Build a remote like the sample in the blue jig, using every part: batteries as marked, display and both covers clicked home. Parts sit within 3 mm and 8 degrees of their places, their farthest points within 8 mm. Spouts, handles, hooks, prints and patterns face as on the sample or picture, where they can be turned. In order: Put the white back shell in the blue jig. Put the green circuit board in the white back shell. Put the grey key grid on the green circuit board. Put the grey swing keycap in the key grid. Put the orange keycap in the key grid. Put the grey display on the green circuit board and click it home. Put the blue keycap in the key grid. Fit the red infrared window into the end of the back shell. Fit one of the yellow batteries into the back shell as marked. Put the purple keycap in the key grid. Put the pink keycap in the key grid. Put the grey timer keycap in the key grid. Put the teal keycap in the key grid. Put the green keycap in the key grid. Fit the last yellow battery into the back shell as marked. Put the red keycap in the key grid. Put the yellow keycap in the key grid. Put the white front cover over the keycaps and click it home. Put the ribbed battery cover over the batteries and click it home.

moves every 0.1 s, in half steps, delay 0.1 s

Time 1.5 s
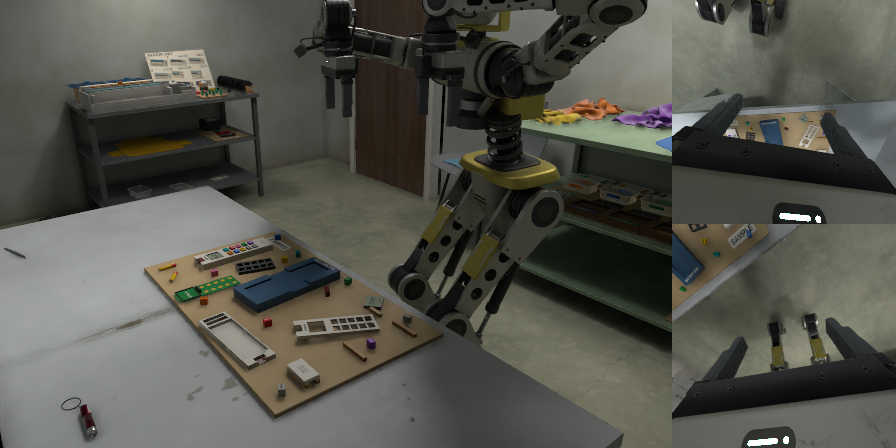C522 R503561578500600500469500595110e498523649 L551556521500600500531500405110e617499491

hold
B501500504
B503500514
B505500528
L501500498 B507500542
R501500498 B509501553
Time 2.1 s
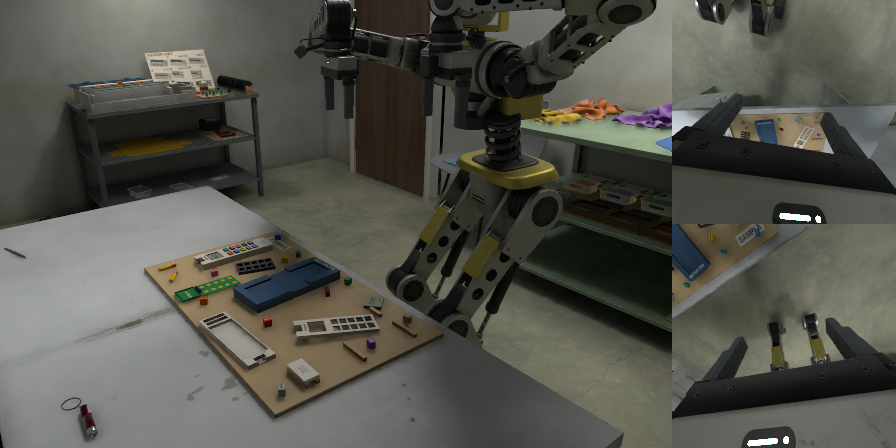C522 R504561573500600500464500593110e495523644 L555555518500600500536500407110e620499492

B512501563
B513501570
R500500497 B514501574
L503500500 B513501576
B513501575
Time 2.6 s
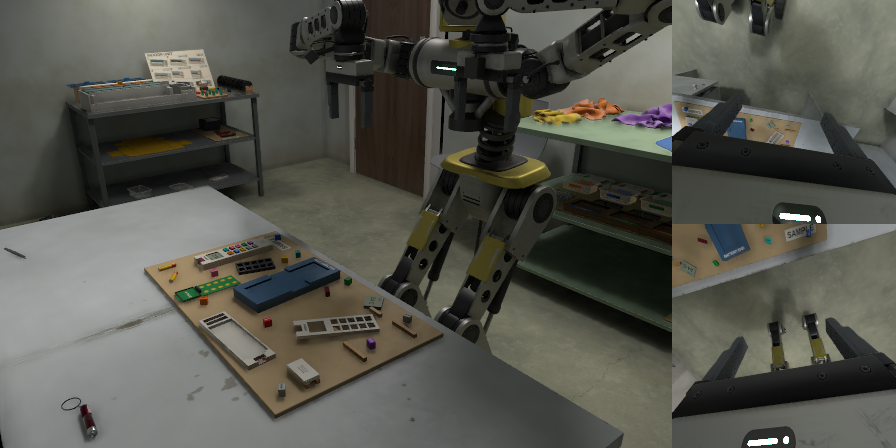C522 R510561547500600500442500581110e485523616 L573555507500600500558500419110e642500497

B513501571
B512500563
L497500500 B510500554
B507500543
R500500503 B505500531
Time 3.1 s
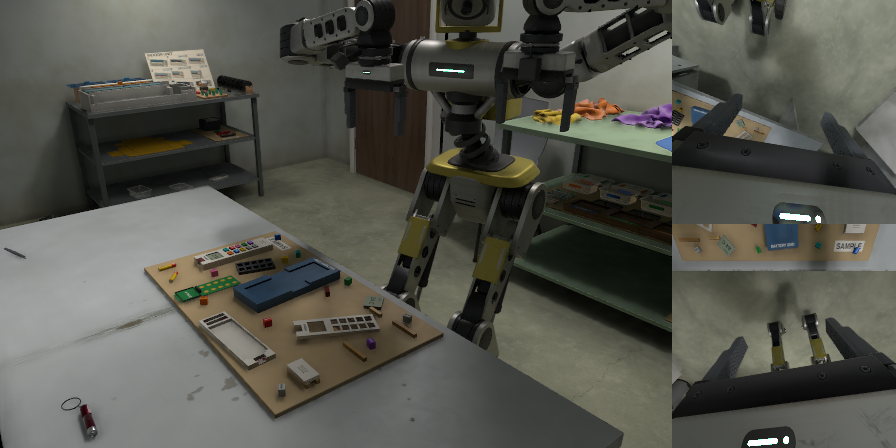C522 R522561525500600500424500565110e481522585 L592555501500600500576500435110e663500509

R499500502 B503500517
R496500502 L497500500 B504500503
B512500491
B526500483
B540500476
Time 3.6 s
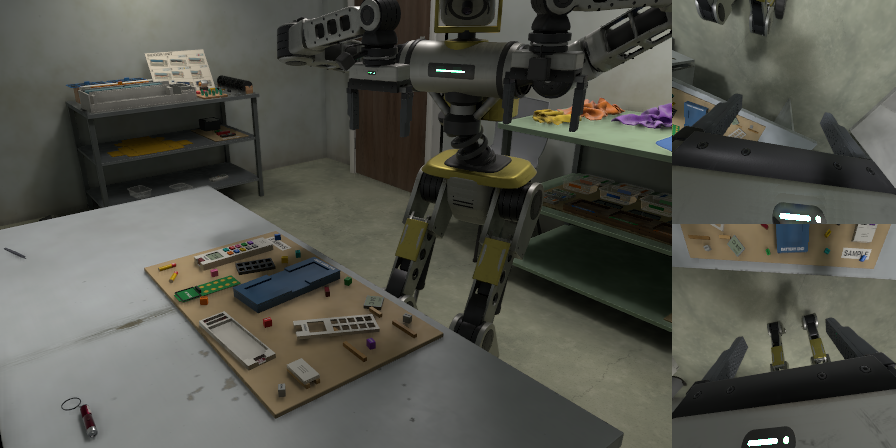C522 R519561520500600500423500564110e477523576 L590555497500600500577500436110e662499506

B551499470
B558498465
B563497462
L498500499 B563498461
B561498463
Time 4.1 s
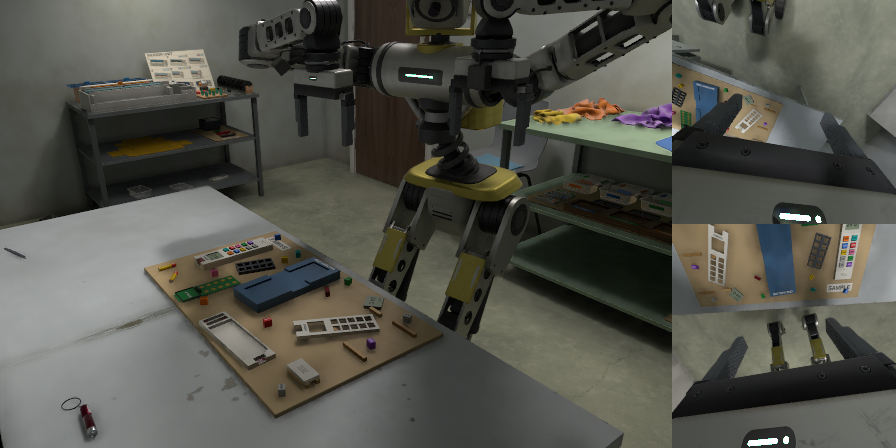C522 R492561508500600500431500572110e460523569 L560556477500600500569500428110e636499481

B555498467
B546498472
B534499478
R503498502 B521500486
hold
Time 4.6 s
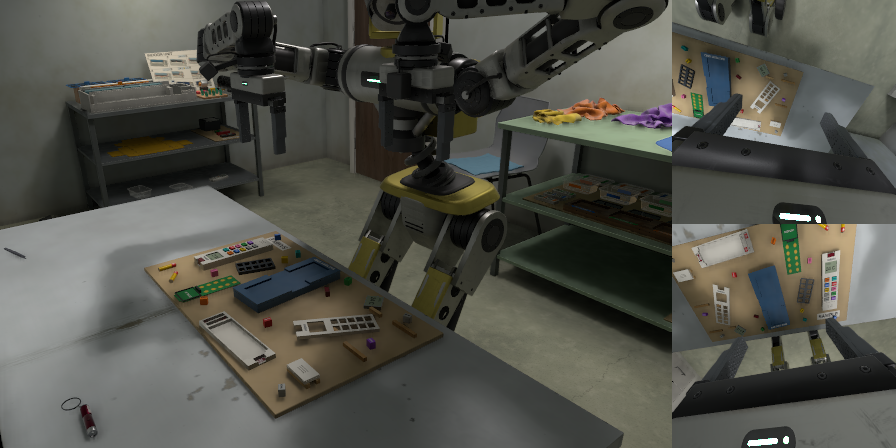C522 R466562499501600500439500579110e439523564 L530556461500600500561500421110e604499456

hold
hold
hold
hold
hold
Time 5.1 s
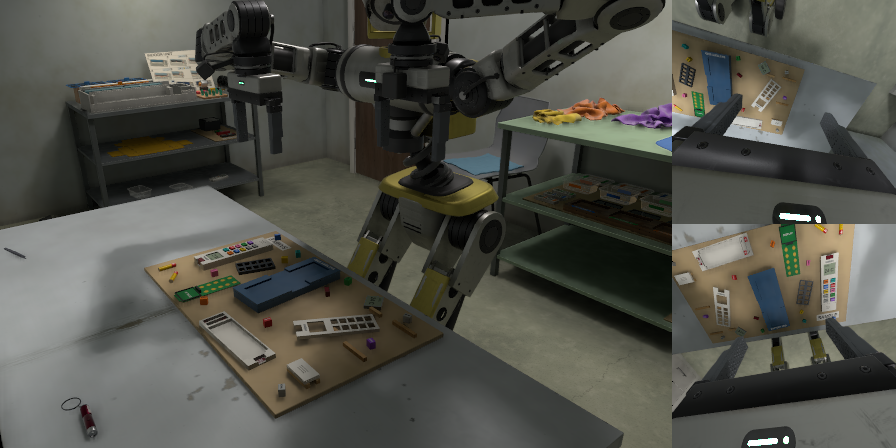C522 R466561499500600500439500579110e437523564 L530556461500600500561500421110e601499454

hold
hold
L499500494500496503500
L499498487502488504500
L499498477504482508500
L501498468506476512500
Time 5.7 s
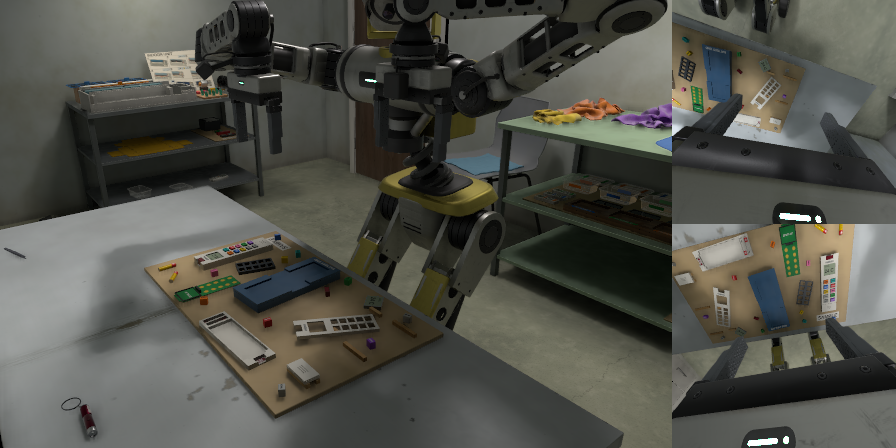C522 R465561499500600500439500579110e437523564 L529555459498600501565502424110e602500454

L501502461509468514500e528536496
L503504452512462514500e530538497
L504508448514458515500e529548494
L503516445517454517500e527562490
L500524443520450517500
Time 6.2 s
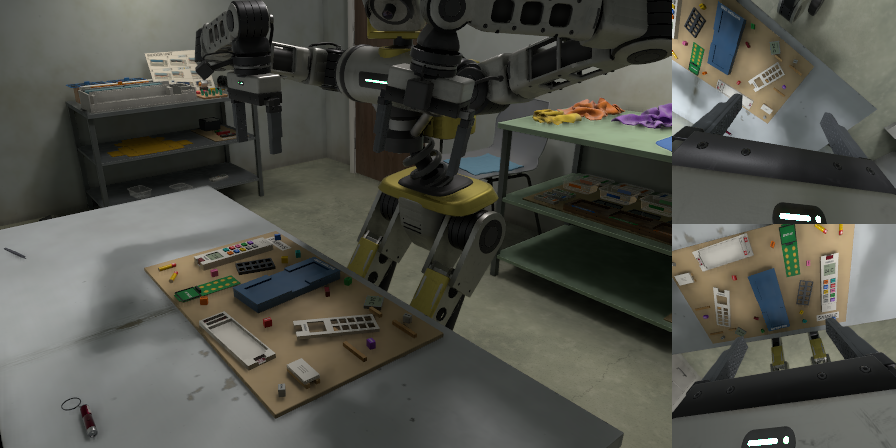C522 R465561499500600500439500579110e437523564 L530556447483598508585519451110e609511452

L498534442525448516500
L492546444531450513500
L482558450533452509500e491586478
L472568460534454505500e482594477
L459576472536458502500e466596475
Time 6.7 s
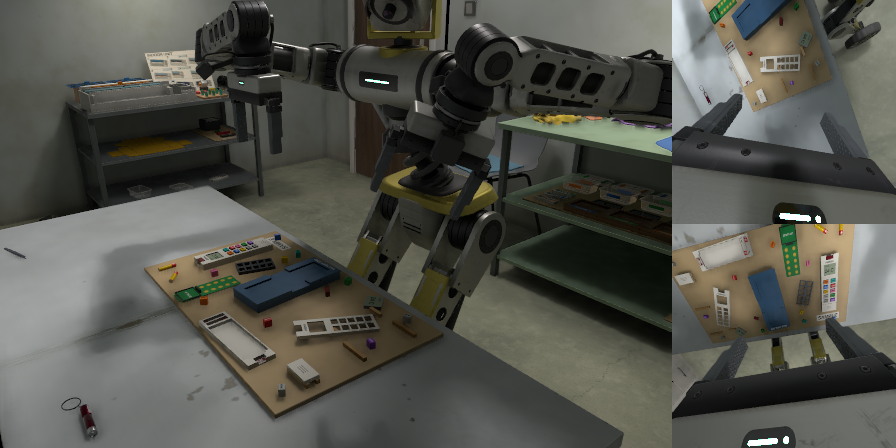C522 R465561499500600500439500579110e437523564 L527568433464591522593536501110e612533448

L441582482536462499500e451588476
L425584494535466493500e435580474
L416584510532472487500e419570475
L407578521527478483500e409558478
L402572532521482478500e400546481
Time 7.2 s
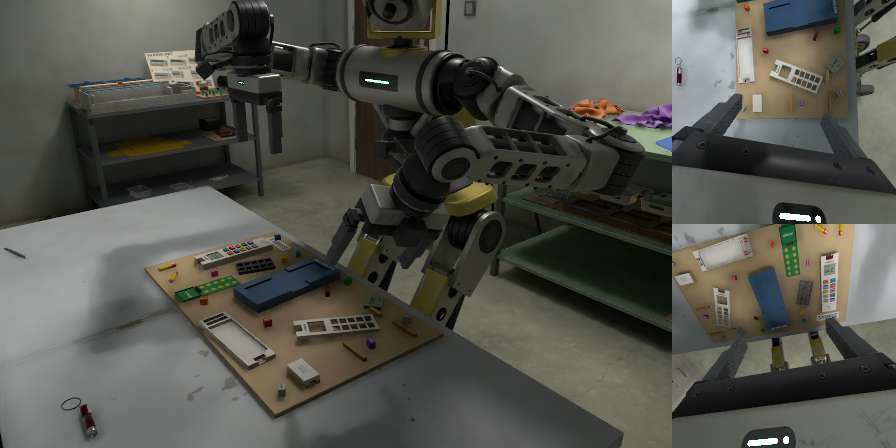C522 R465561499500600500439500579110e437522564 L509590431461584538589523540110e597555441

L400564538513486475500e393528483
L401554544507490473500e389514488
L405544544500492473500e390500494
L412536542493492472500e396490500
L421526536485492474500e399480505
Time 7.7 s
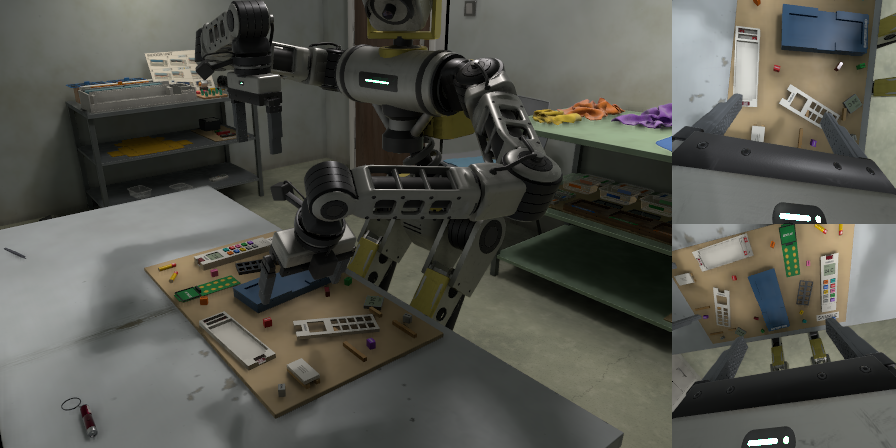C522 R465561499500600500439500579110e437523564 L483605442477588542586498550110e568562438

L430518528479494477500e404472509
L439510519475494479500e413468513
L446502512474492481500e421464516
L452496507473492485500e433462517
L460492500473494490500e445462517
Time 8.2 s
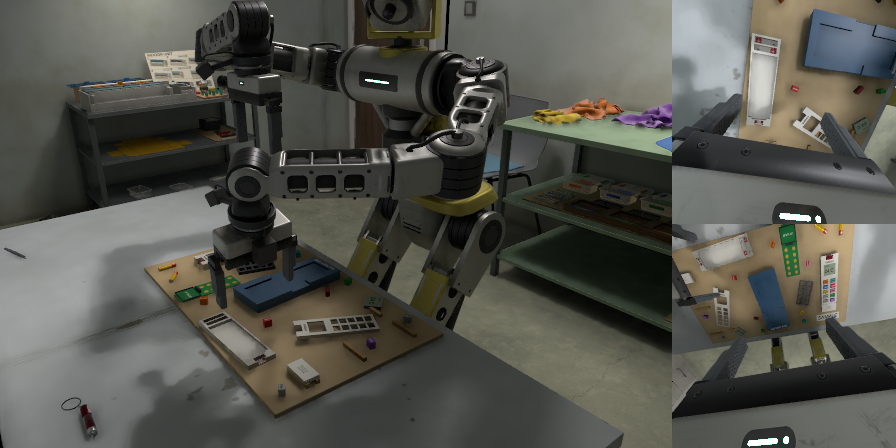C522 R465562499500600500439500579110e437523564 L466608448494597522582492557110e543555441

L465490497476494492500e453466517
L472488494479494495500e461474516
L479490495484496495500e472480514
L486492495487498498500e480486510
L492496497493498500500e489490504
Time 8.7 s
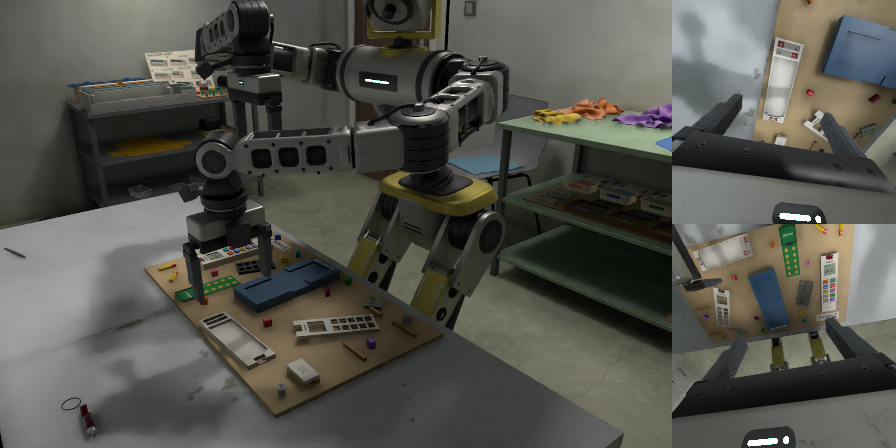C522 R465561499500600500439500579110e437522564 L458605447500600502578499562110e531547446

hold
L500498500500500500500
hold
hold
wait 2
L502502501
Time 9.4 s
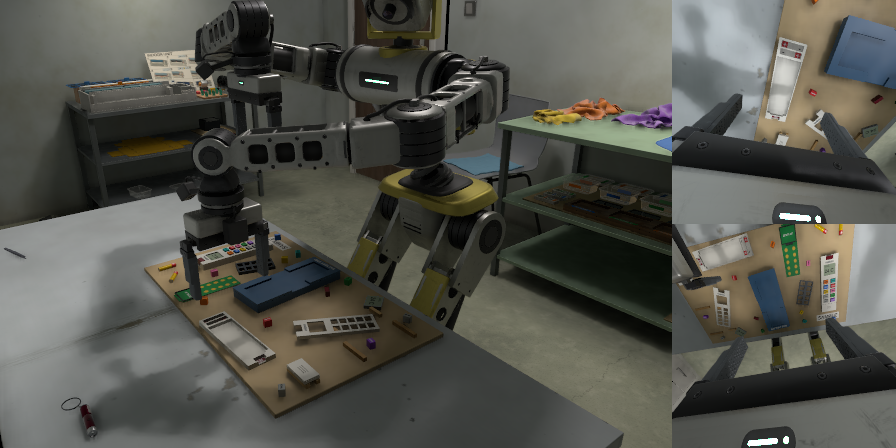C522 R465561499500600500439500579110e437523564 L457605447500600500578500563110e529545446

hold
hold
hold
R500500500500500500460 L500500500500500500460
R500500500500500500460 L500500500500500500460
R500500500500500500460 L500500500500500500460
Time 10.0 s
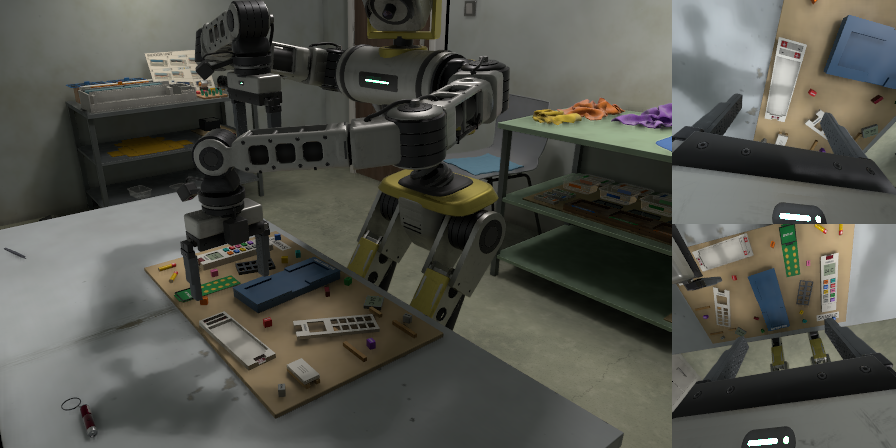C522 R465561499500600500439500579077e437523564 L458605447500600500578500563110e530545446

R500500500500500500460
R500500500500500500462
L500500500500500500462
hold
hold
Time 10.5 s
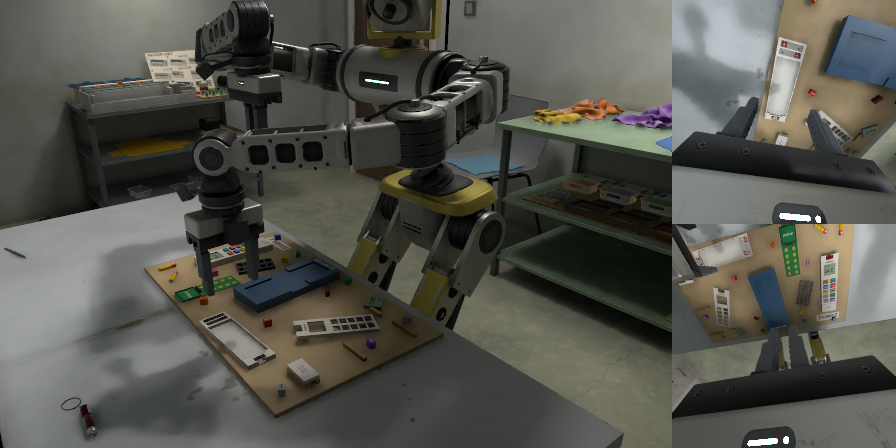C522 R465561499500600500439500579014e437523564 L458605447500600500578500563060e530545446

R489512502500510500500 L498510499
R470536503500530500500 L495530496
R449564505500552500500 L495544496
R431588506500570500500 L496542499
R420600508500580500500 L500538500
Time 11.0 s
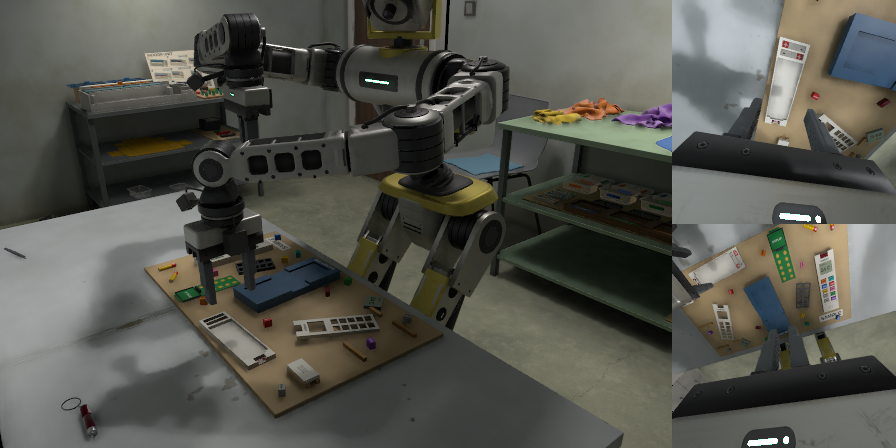C522 R460569500500600500457500590014e435526567 L457610447500600500578500562060e529548447

R415604507500584500500 L500536500
R415604507499584502500 L500538500
R417604508499584502500 L498536499
R417602508499584502500 L500536500
R417602508500586500500 L500538500
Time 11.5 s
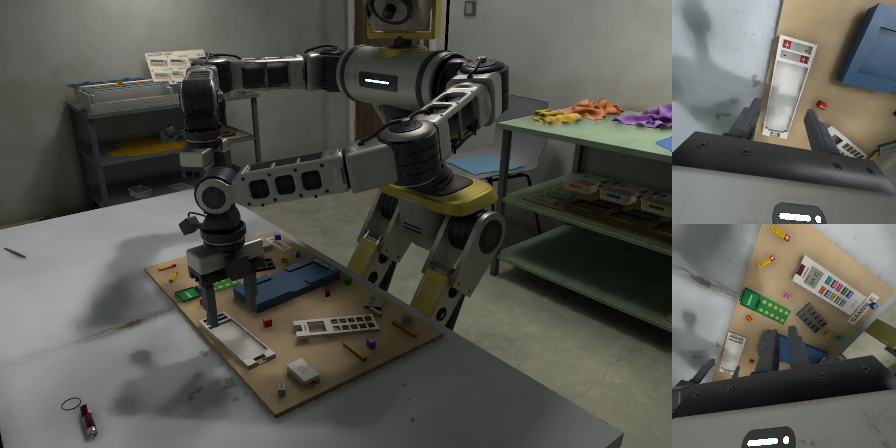C522 R438596502500600500531500595014e431540574 L457620447500600500578500562060e528553449

R425594507500576500500 L500538500
R440576508499562502500 L500538500
R462548504499540502500 L500528500
R483520500499518502500
hold
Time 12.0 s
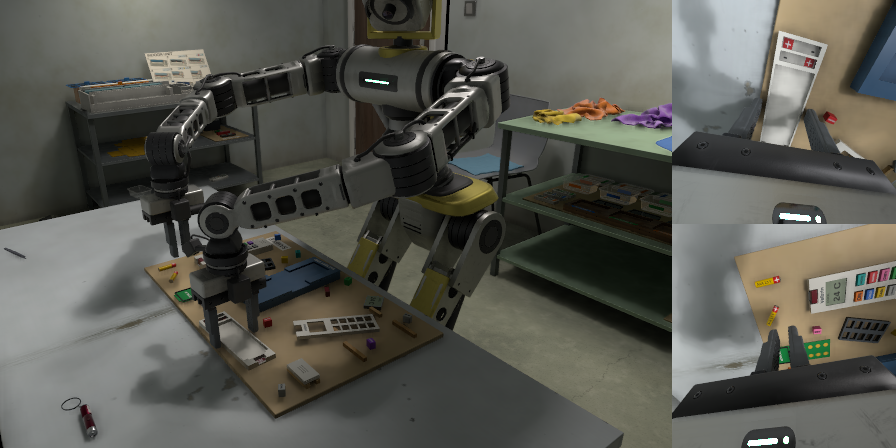C522 R420618504500600500581500559014e432550574 L457630447500600500578500562060e527557451

hold
hold
hold
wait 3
L500500500500500500478
hold
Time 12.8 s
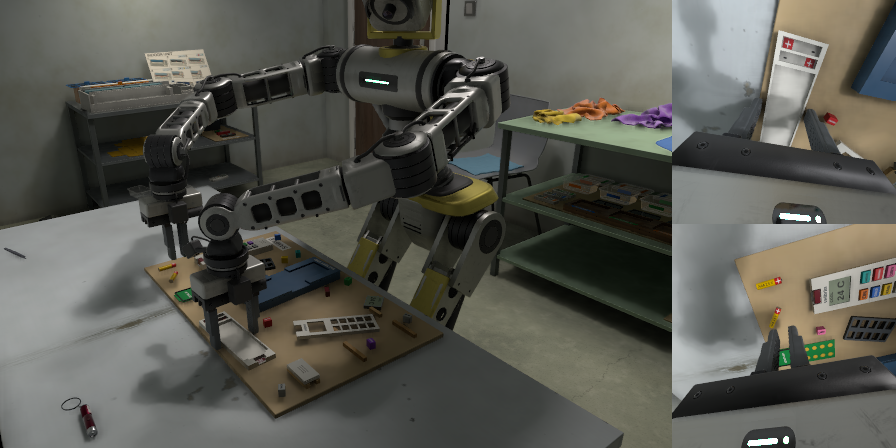C522 R420618504500600500582500558014e432551574 L457630447500600500578500562060e527557451

hold
hold
L500480500
L500444500
L504432511500512500500
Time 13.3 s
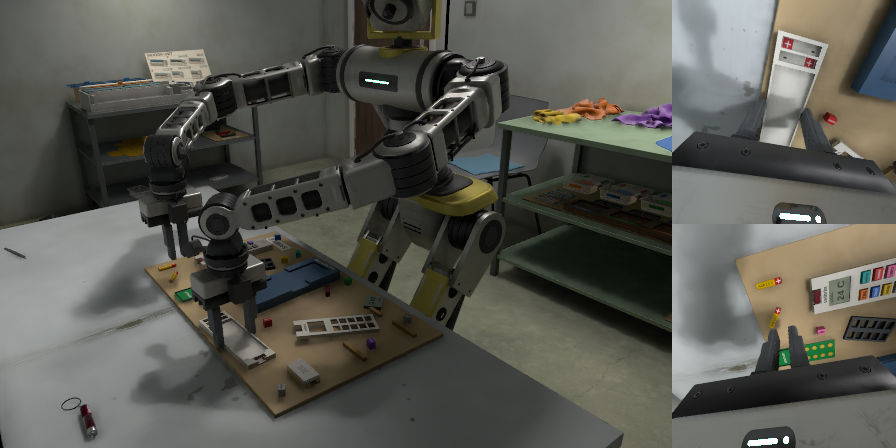C522 R420618504500600500582500558014e432551574 L457629447500600500578500562049e527557450

L514454535500536500500
L525482563500562500500
L536496586501584498500
L542500598500596497500
L542500601500600500500
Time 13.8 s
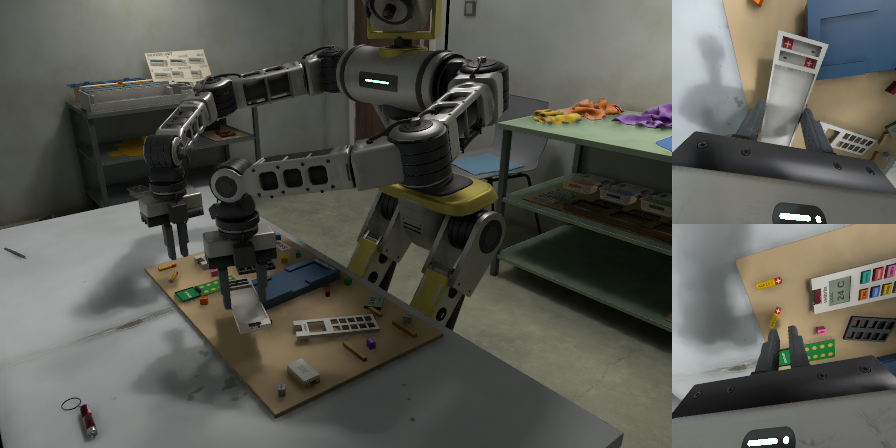C522 R420618504500600500582500558014e432551574 L462619459500600500597501525049e532552446

L541500602500600500500
L543500604501600498500
L538502593501592498500
L531510575501574498500
L519518549501548498500
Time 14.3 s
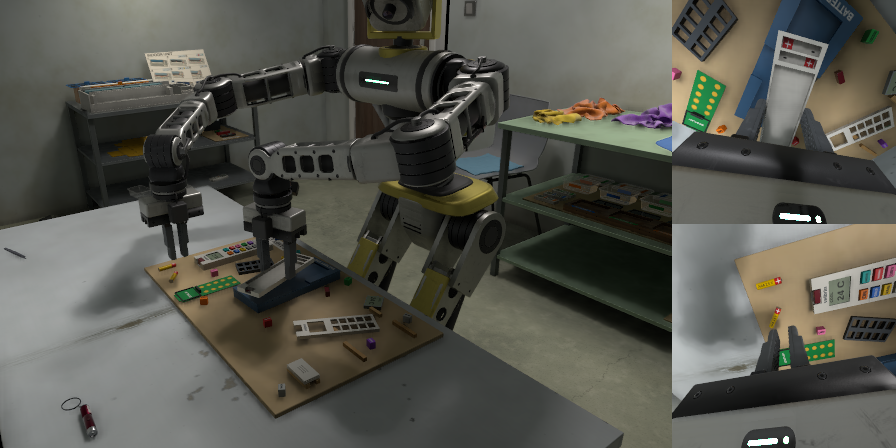C522 R420618504500600500582500558014e432551574 L473619485500600499579500439049e532552445

L509526522500522500500
L502524504
L500514500
hold
hold
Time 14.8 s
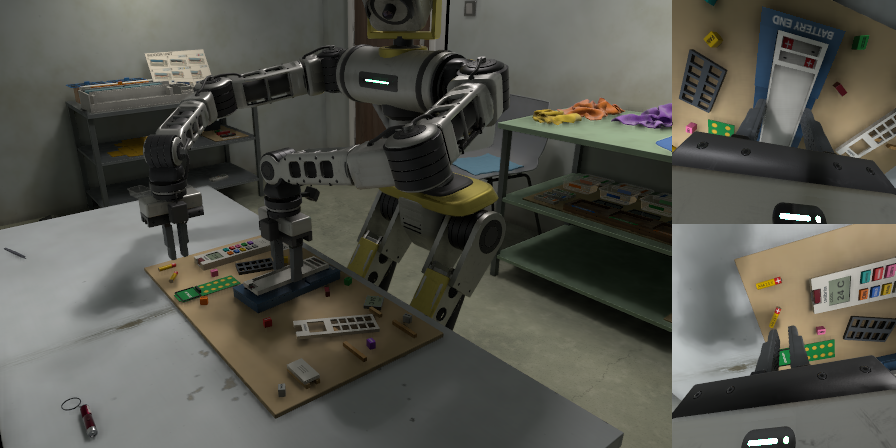C522 R420618504500600500582500558014e432551574 L476624492500600500564500423049e531554447

hold
R512500484 L502500501498498493500
R528500466 L502500501496498489500
R542500446 L502504501
R548500438 L500506500
R546506444
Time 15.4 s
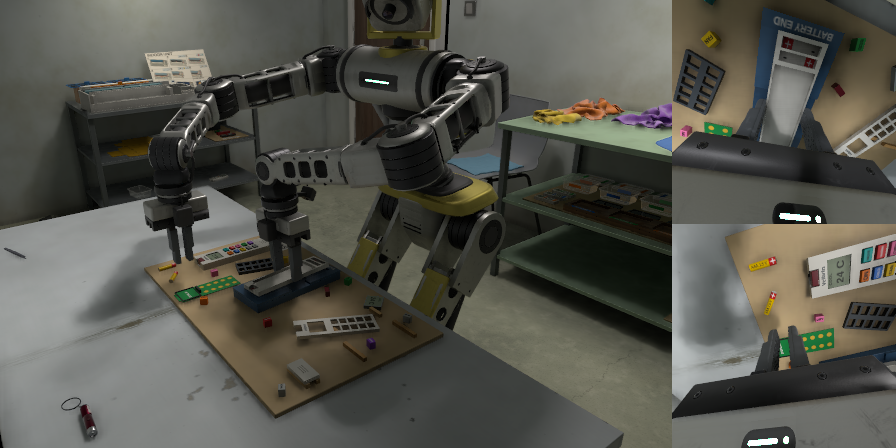C522 R425618498500600500582500558014e434551568 L476624492504600498565495424049e528554448

R534514458 L497502500
R517526477 L497504500502500504500
R506530492 L497506500504500508500
R500522500 L500506500504500508500
L500506500
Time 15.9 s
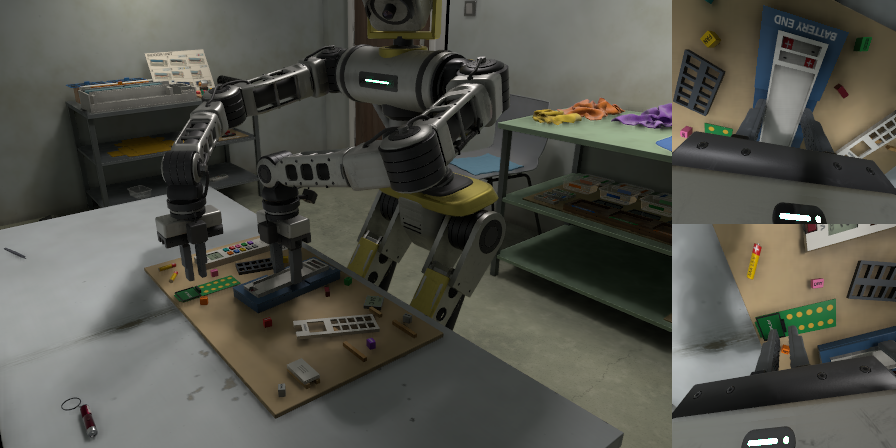C522 R432623488500600500582500558014e440554559 L476625492501600499565498424049e529555448

hold
L500502500
hold
hold
L500502500500500500510
L500502500500500500506
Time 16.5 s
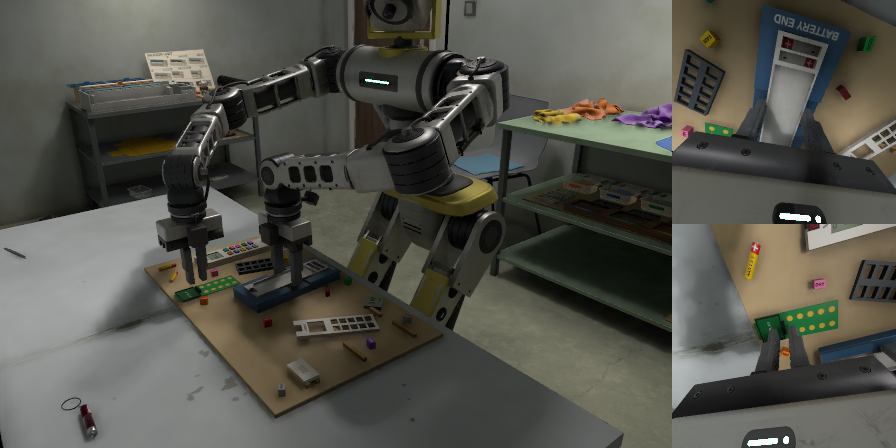C522 R432624488500600500582500558014e440554559 L476626492500600500565500424049e530555447

hold
hold
R500506500 L500486500
R500518500500498500500 L500460500
R501522498 L515452493500494500500
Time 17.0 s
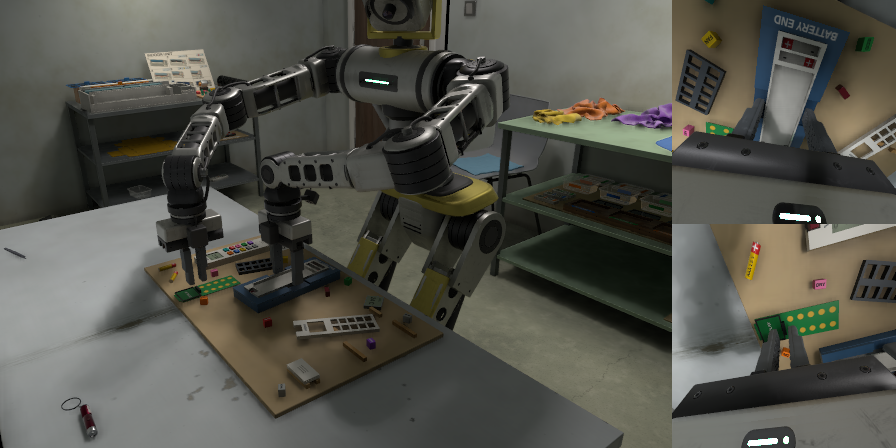C522 R432626488500600500581500558014e440555558 L476623492500600500565500424055e530554447

L543468482500480500500
R501506498 L577486467500466500500
R500510500 L603496454500454500500
R502512501 L618500448500448500500
L624502447501446498500
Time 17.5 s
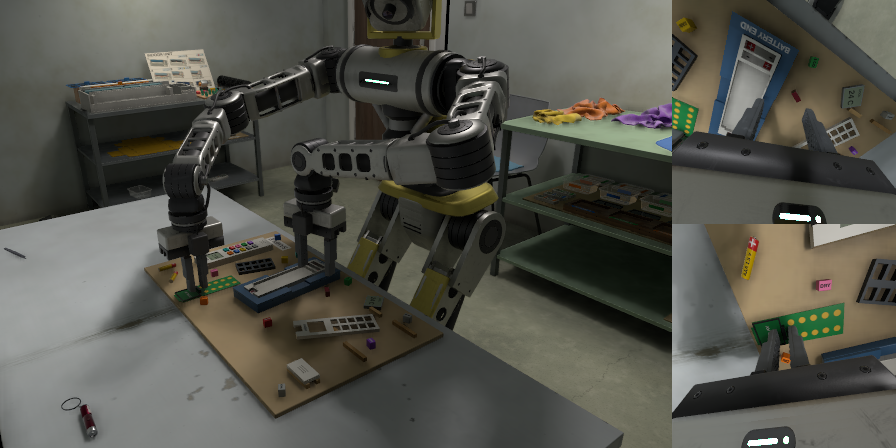C522 R432629488500600500581500558014e441556558 L493618484499600500583501444055e545551439

R500500500 L612504453500450497500
L590510462500460497500
L558520476500474500500
L526532489500488500500e526502502
L505530496
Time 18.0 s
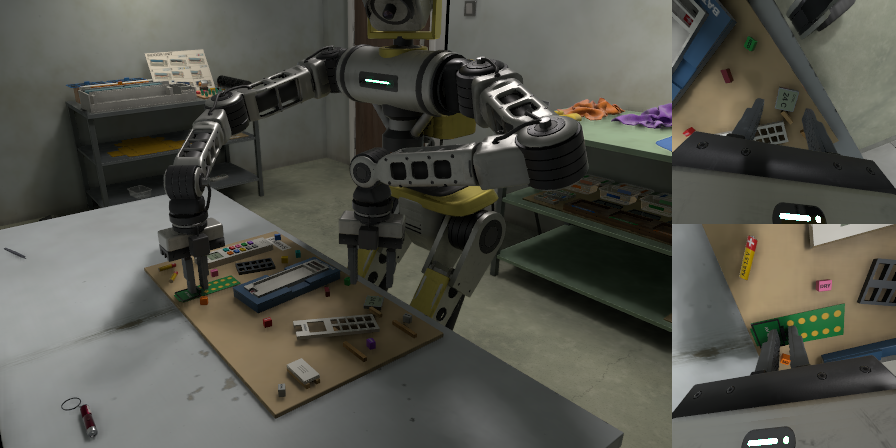C522 R432629488500600500581500558014e441557558 L517621474499600500597501477055e575550435

L498514499
hold
hold
R500500500500500500486 L500500500500500500488
hold
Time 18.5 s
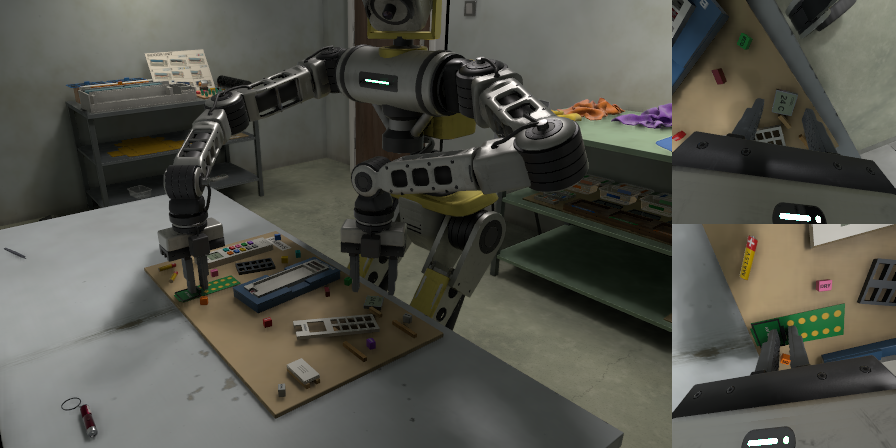C522 R432629488500600500581500558013e441557558 L517624474500600500597500477055e575551435

hold
hold
R500482500 L500510500
R500448500 L500526500
R513436499 L500528500
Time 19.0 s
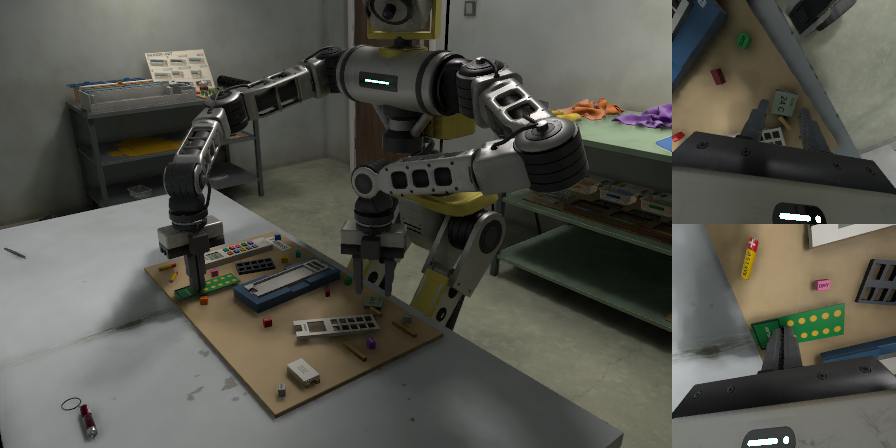C522 R432626488500600500581500558003e440556558 L517626474500600500597500477043e575551435

R540458500501498498500
R570482499501496498500 L500506500
R596494498500494500500 L500510500
R610500499500492500500 L500512500
R617502499500492500500
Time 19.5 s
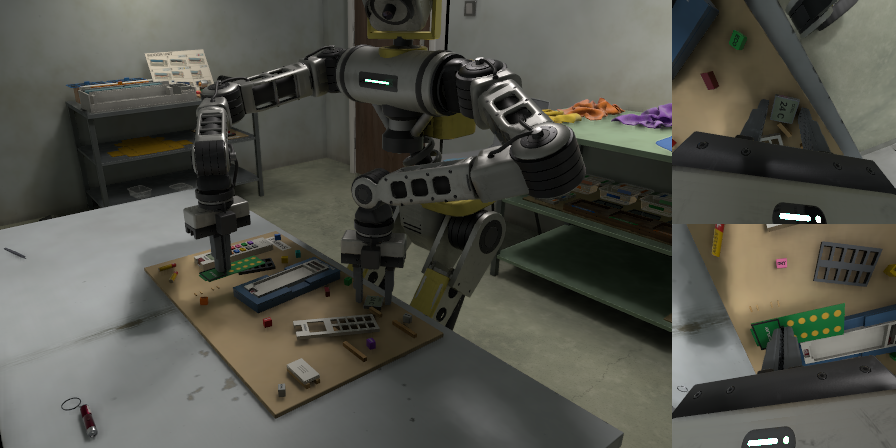C522 R449618488500600500579500561003e439552559 L517630474500600500597500477043e574553436

R604504500500494500500
R584508500500496500500
R554514500501498498500
R526522499
R506520499
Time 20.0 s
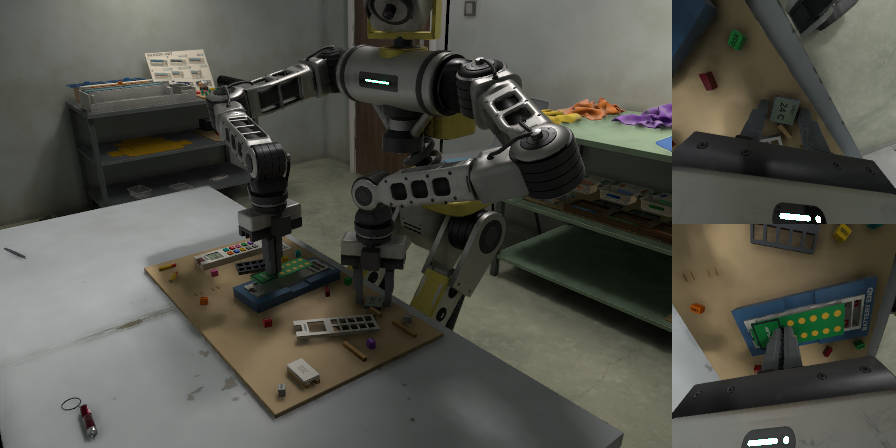C522 R470620488500600500576500564003e443553554 L517630474500600500597500477043e574553436

hold
R497502500
hold
hold
R501500498494500498500
R501500498488500496500
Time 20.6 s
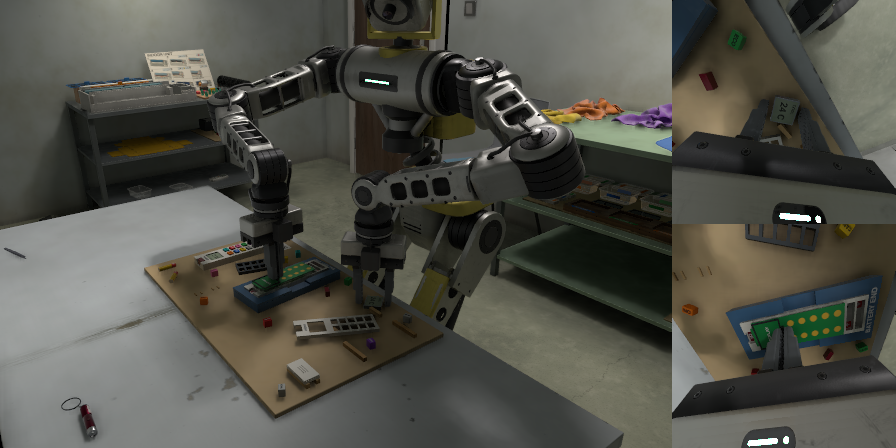C522 R471622487500600500577500564003e443555554 L517630474500600500597500477043e574553436

R500504500
R500506500
hold
R502502501
R500504503506500502500
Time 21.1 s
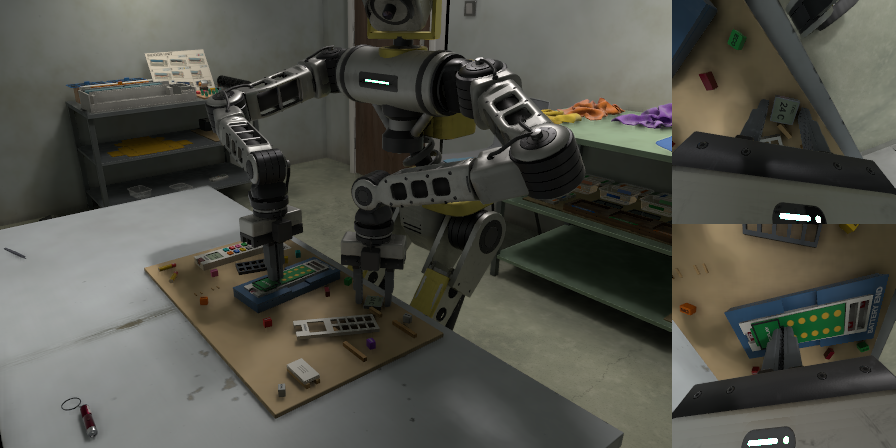C522 R471623487502600495577502564003e442556556 L517630474500600500597500477043e574553436

R499508502510500503500
R500508500508500503500
R501508498
R500506500
hold
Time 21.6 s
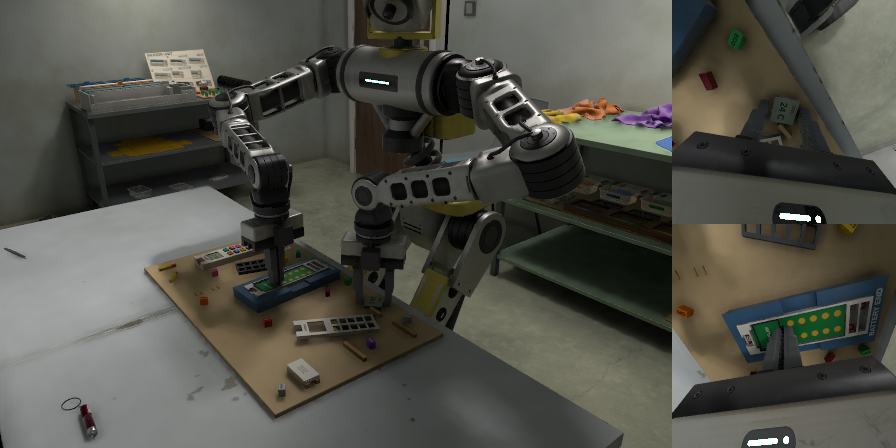C522 R471625487500600500577500564003e444556553 L517630474500600500597500477043e574553436

hold
R500502500500500500540 L500500500500500500478
R500502500500500500540
R500502500500500500540
R498500499500500500515
hold
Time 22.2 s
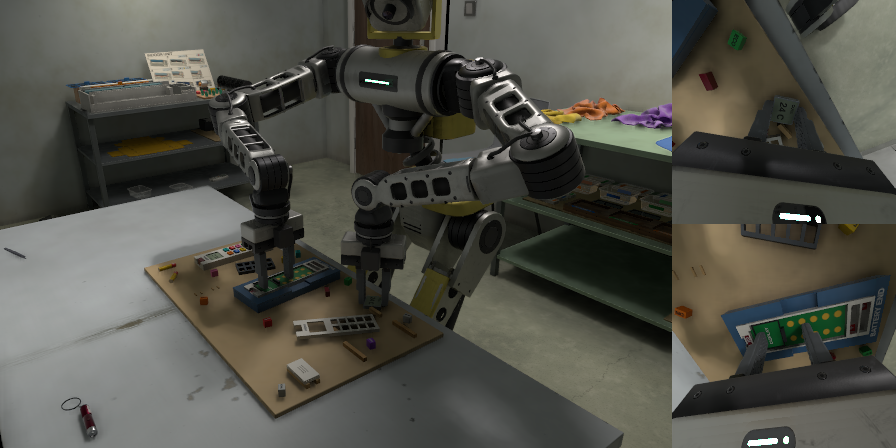C522 R471625488500600500577500564049e444556553 L517630474500600500597500477032e574553436

hold
R500488500
R500466500
R496458509500488500500
R487472528500464500500
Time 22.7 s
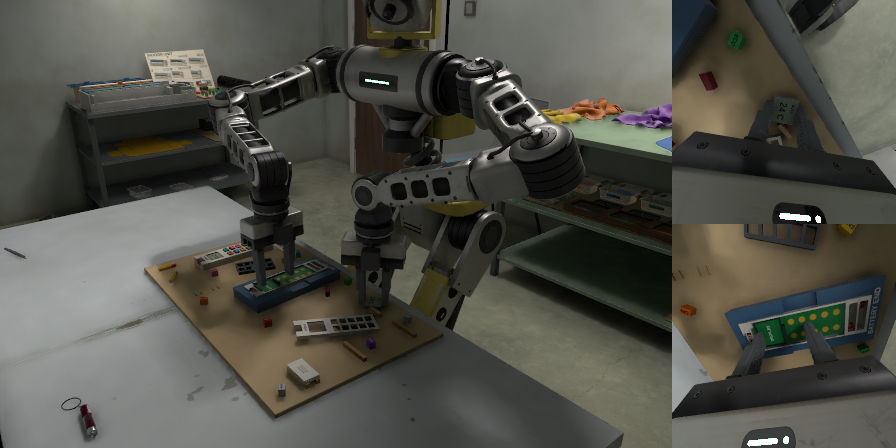C522 R471622487500600500577500564054e443555553 L517630474500600500597500477032e574553436

R473488550500438500500 L495498506
R462498569500414500500 L486494519
R457500578501400498500 L477494531500498500500
R458500581503396500500e463476574 L476498532
R461504573502406501500 L484502525500498500500
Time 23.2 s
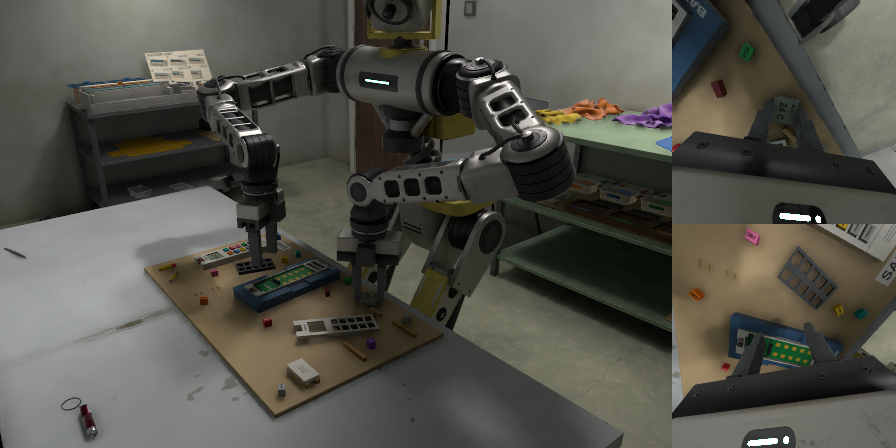C522 R463618501500600499526501597054e435550567 L514629477500600500598500478032e570554436

R469510559500424500500 L493504512
R482520539501450498500 L498506503
R493530517502476501500
R498528503
R500516500
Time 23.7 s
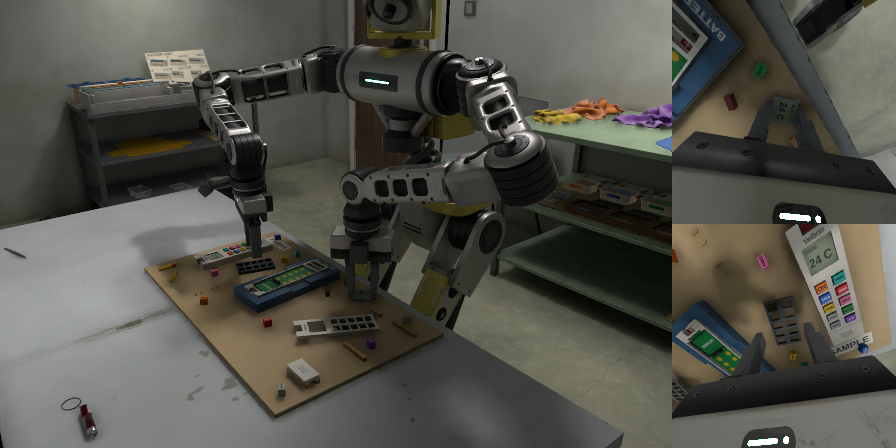C522 R457622515500600500468500595054e430549579 L512630481500600500598500479032e566556436

hold
hold
hold
L500500500500500500510
L500500500500500500506
hold
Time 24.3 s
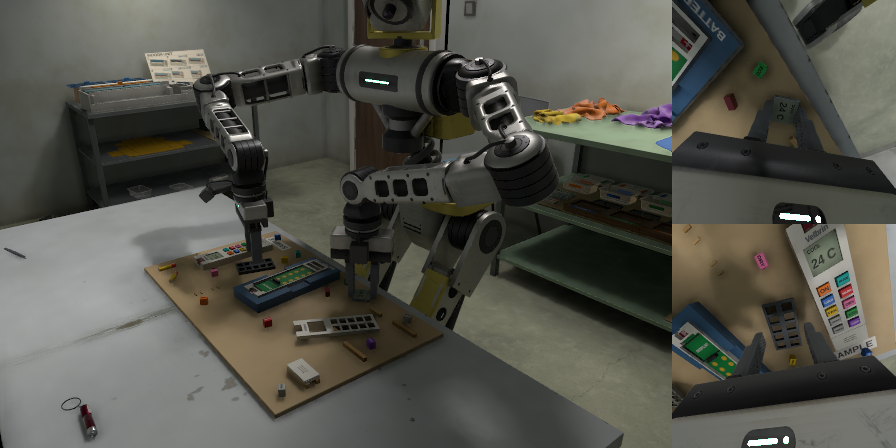C522 R457624515500600500468500595054e430550579 L512630481500600500598500479032e566556436

hold
R500508500 L500478500
R500526500 L500442500
R500530500 L501432488500510500500
L505454466500528500500
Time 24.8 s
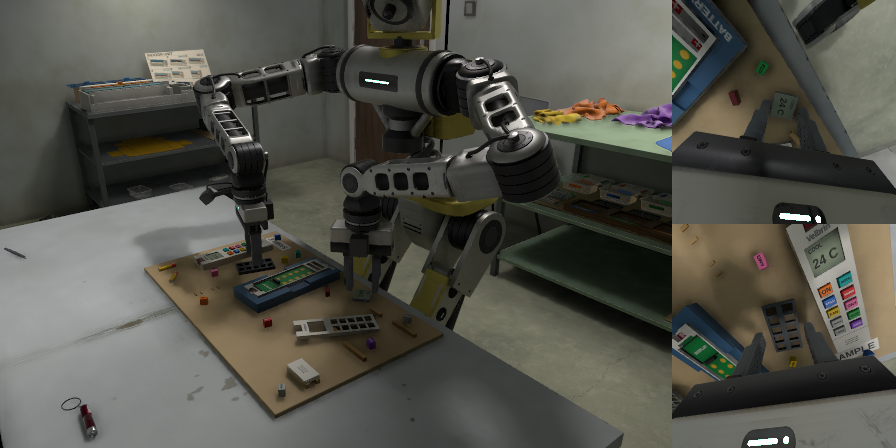C522 R457628515500600500468500595054e431552578 L512622480499600500598501478038e567552435

R500506500 L509480440500548500500
R500506500 L512494417500566500500
R499508502 L514500403498578499500
L515500402498582499500
R500502500 L515504412500574500500
